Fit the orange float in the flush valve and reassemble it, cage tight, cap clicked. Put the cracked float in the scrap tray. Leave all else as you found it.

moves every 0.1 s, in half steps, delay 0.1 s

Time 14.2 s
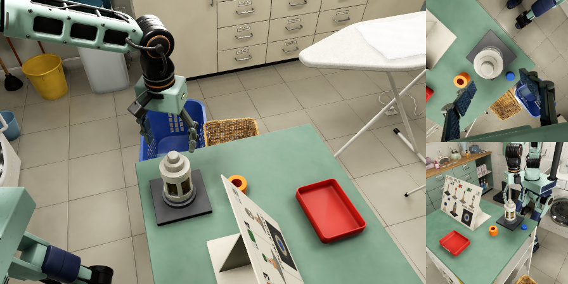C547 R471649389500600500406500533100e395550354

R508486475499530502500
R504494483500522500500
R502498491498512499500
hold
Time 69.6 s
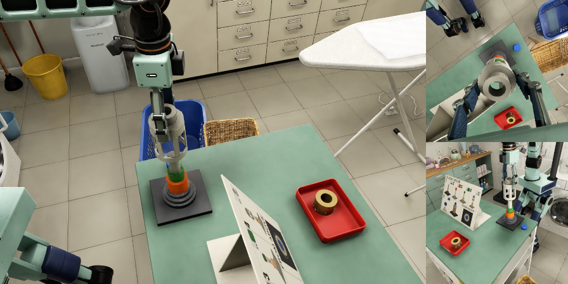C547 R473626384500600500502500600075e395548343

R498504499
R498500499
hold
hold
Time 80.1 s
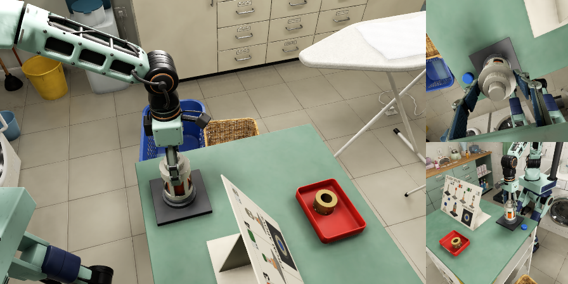C547 R473665383501600500502500400076e397554363

R499502502500602503500
R500504503499602502500
R500504503499602502500
R500504503499602502500
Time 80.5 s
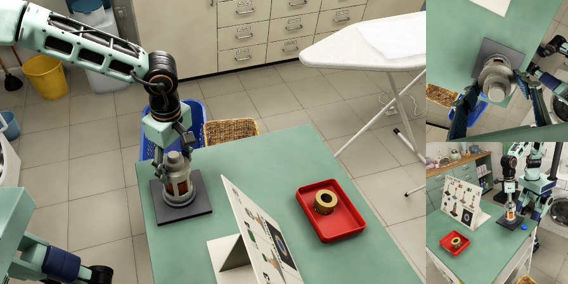C547 R473665383500600500432500427076e395556368

R500504503499602502500e490514533
R500504503499604502500
R499504504497602503500
R500504503499592504500
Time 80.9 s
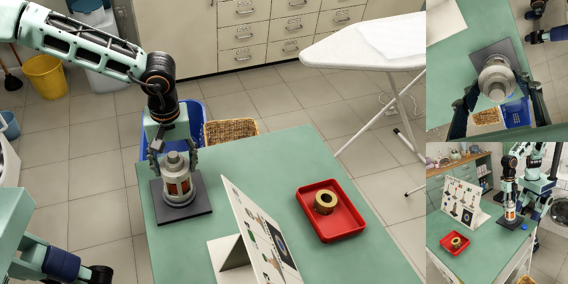C547 R473665383501600500400501496076e393558374

R500504503500582503500
R502504504500568503500
R502504504500556503500e500516524
R502504504502540504500
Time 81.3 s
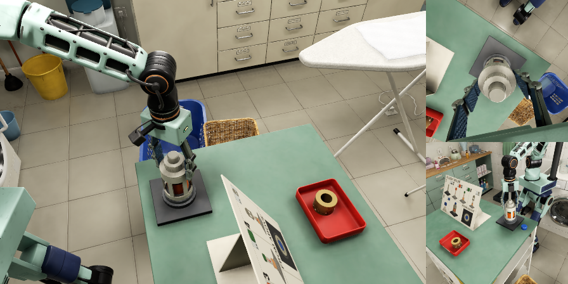C547 R473665383501600499414501550076e391561380

R502504504503528503500
R500504503502516501500
hold
hold
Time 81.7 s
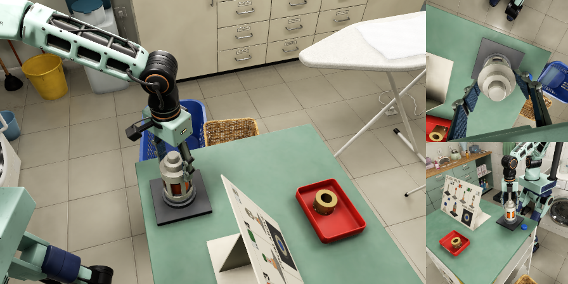C547 R473665384501600499423501564076e391562382

R499504502502512501500
R499504502502520501500
R497504500502516501500
R497504500500508503500
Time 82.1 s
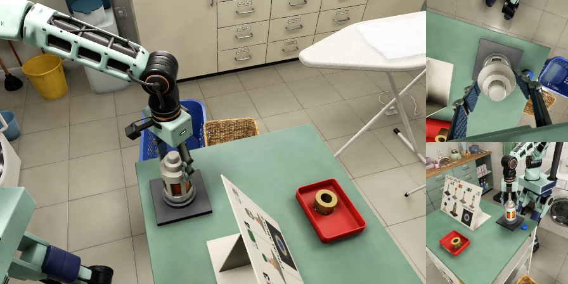C547 R473665384501600500428501570076e391562383

hold
hold
R497504500502518501500
R497504500502536501500
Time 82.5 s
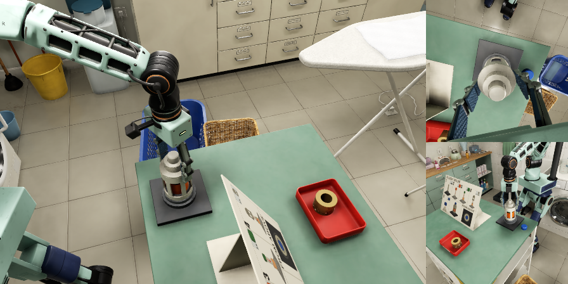C547 R473665384500600500433501574075e391563384

R497504500502540501500
R499504502500536503500
R499502502500524503500
R499502502
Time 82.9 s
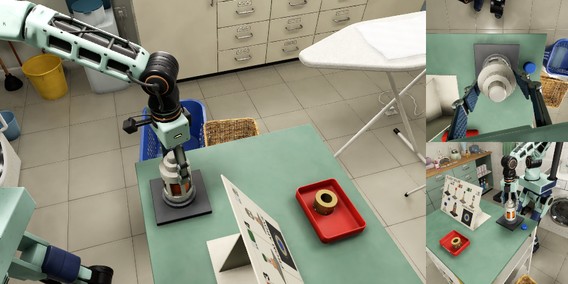C547 R473666383500600500450500587076e390564385

hold
hold
R497502500502504501520
hold
hold
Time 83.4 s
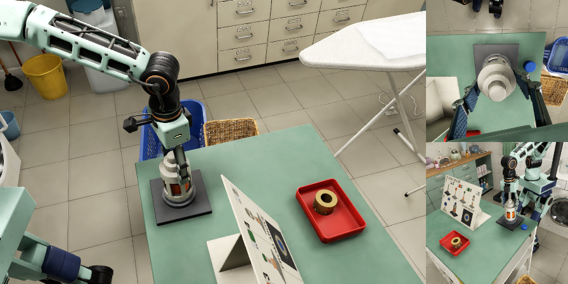C547 R473666383500600500451500587076e390564385

R500500500500502500500
hold
hold
hold
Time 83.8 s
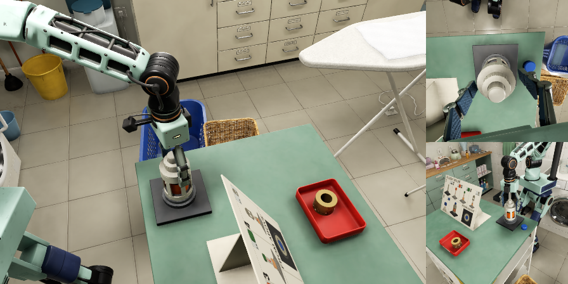C547 R473666384500600500452500588096e390564385

hold
R500488500
R500474500
R500456500e490492494
R501442498
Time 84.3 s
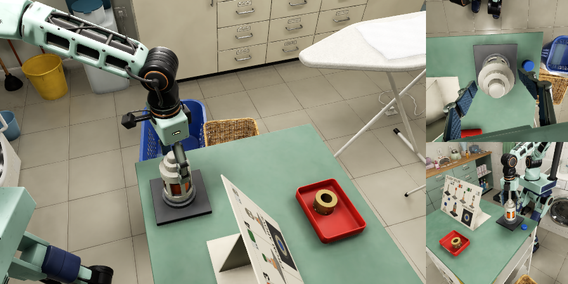C547 R473660384500600500452500588096e389563384

R500432500
R499434502500498500474
R497442513500490500500
R494452526499482502500
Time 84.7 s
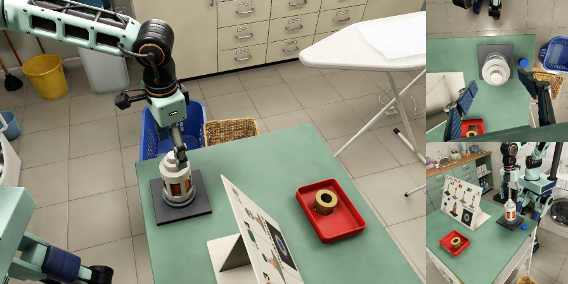C547 R473648384501600500451500587090e386560381

R487474549499474502500
R484496568500466500500
R480524575500464500500
R481548571500464500500
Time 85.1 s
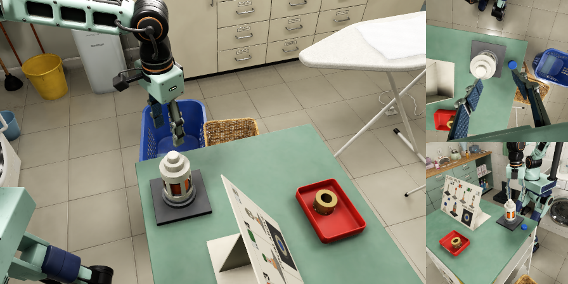C547 R469645398500600500431500572070e384560382

R484568562500464500500
R487580549503464500500
R491588535503464500500e511526528
R495590525501464498500
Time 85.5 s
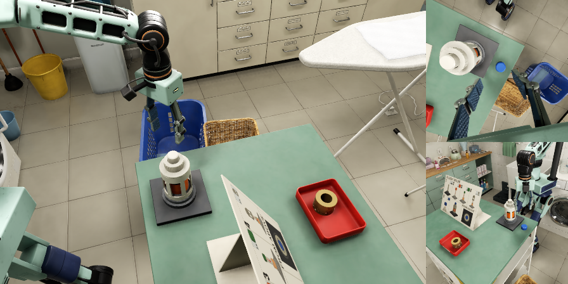C547 R467662409499600500414500551070e385565388

R496586517501464498500
R497576510501466498500
R499564504501466498500
R499550504501466498500
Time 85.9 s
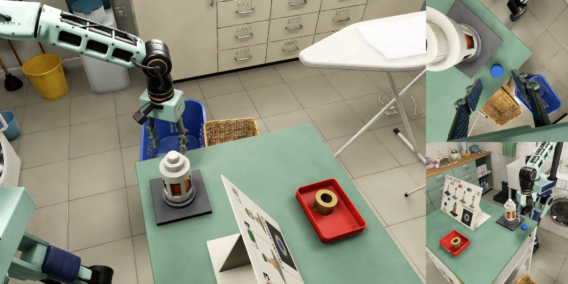C547 R466677412500600499404500529070e388569391

R500534500500470500500
R500524500500476500500
R502512501
hold
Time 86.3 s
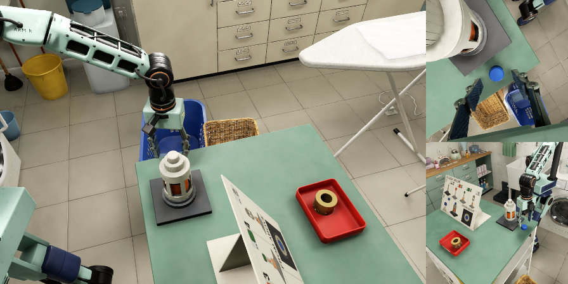C547 R466685412500600499400500509070e392571392

hold
R501514498
R503528497
R501538498
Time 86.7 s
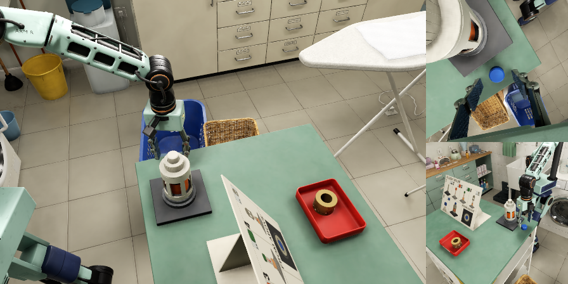C547 R466687412500600499400500509070e392572392

R500538500500498500486
R500532500
R500522500
R500510500
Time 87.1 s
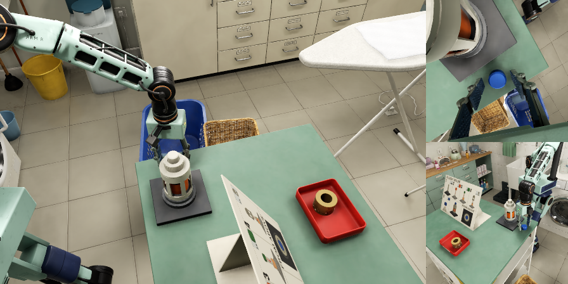C547 R466694412500600499400500508056e395576395

hold
R500500500
R500500500501502498470
hold
R500500500500500500500
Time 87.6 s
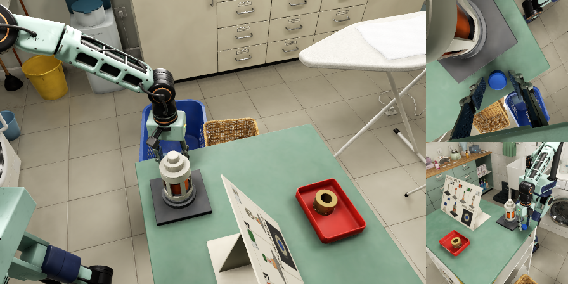C547 R466695412500600500400500509055e395575395

R500500500
hold
hold
hold
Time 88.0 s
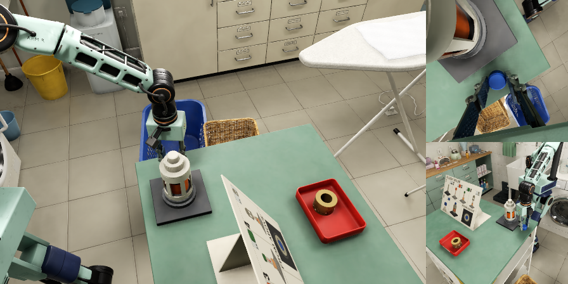C547 R466695412500600500400500509039e395575395

hold
R500486500
R500468500502498501500
R500440497500490500500
R501420496500480500500e480466477
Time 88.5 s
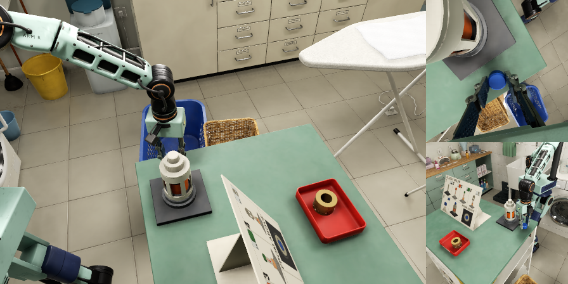C547 R466690411500600500400500507039e394574393

R502404491500472500500
R505394485499466502500
R507392477499462502500
R507396467500462500500
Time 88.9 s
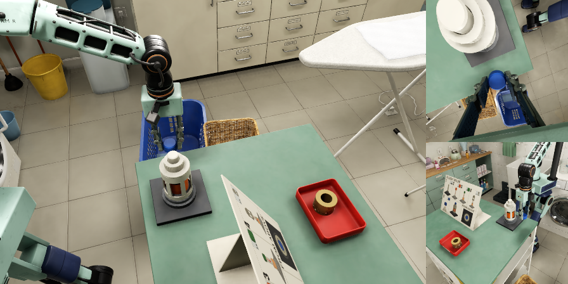C547 R467666408500600500402500481039e389562383

R511402457500462500500
R514410446499464502500
R516424438499464502500
R516444432500462500500
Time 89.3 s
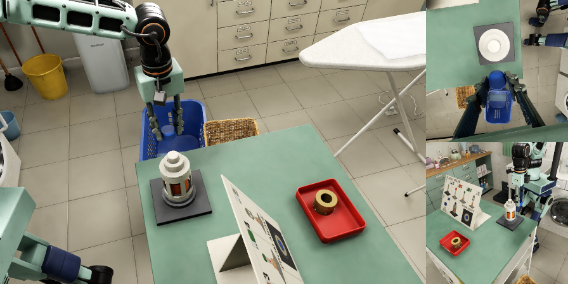C547 R469647399500600500409500457039e388556374

R516470435500462500500
R514492441500464500500
R511514459500470500500
R507524477498476499500
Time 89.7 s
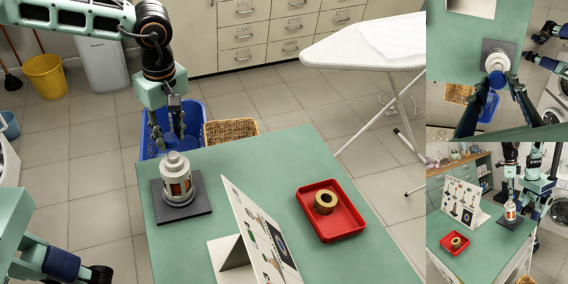C547 R473643385500600501426500433039e389551364

R503522490498486499500
R500514497
hold
hold
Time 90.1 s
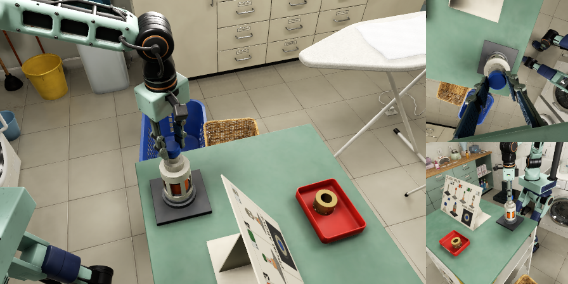C547 R473646383500600500431500428039e390552364

hold
R502508501e501504511
R500516503
R499520502
R498518499
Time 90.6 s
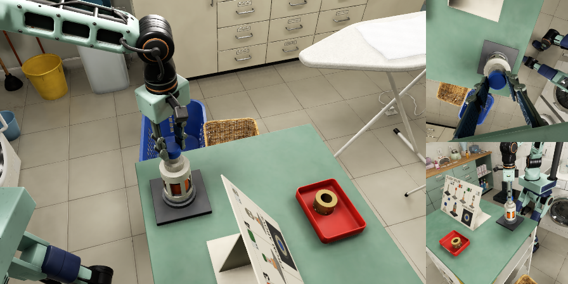C547 R473648384500600500430500428039e390552366

R500522500
R502520501
R500516500
R499516502
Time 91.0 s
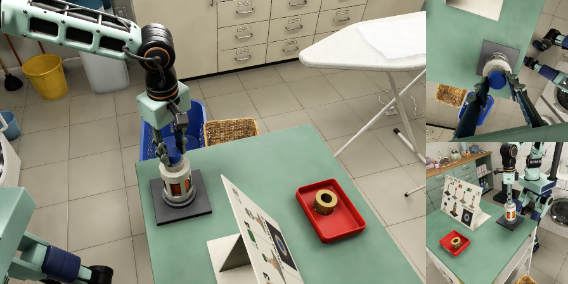C547 R473652383500600500430500428039e391553367

hold
hold
R500508503
R500502503
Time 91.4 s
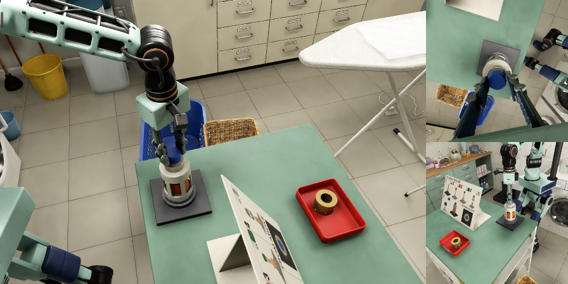C547 R473652383501600500430501428039e391553367

R499500502
hold
hold
R500500503499500502531
hold
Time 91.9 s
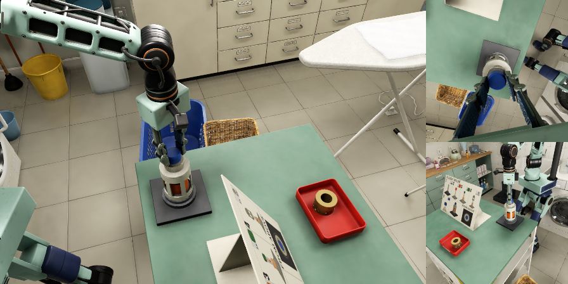C547 R473652383500600500430500428039e391553367

R500500500500500500500
hold
hold
hold
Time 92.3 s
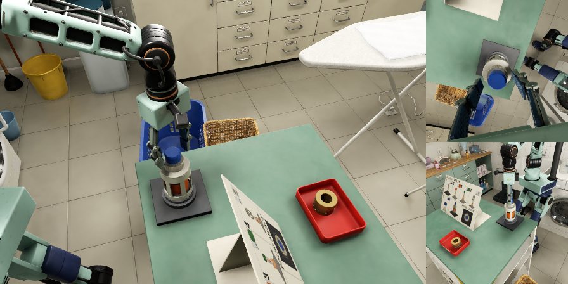C547 R473652383500600500430500428070e391553367

R500486500500500500520
R500462500
R494446498
R484440491
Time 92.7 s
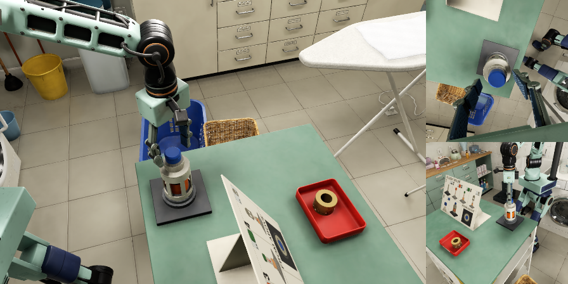C547 R473647384500600500430500428085e389551365

R467448483
R453460475
R446472474
R451484477
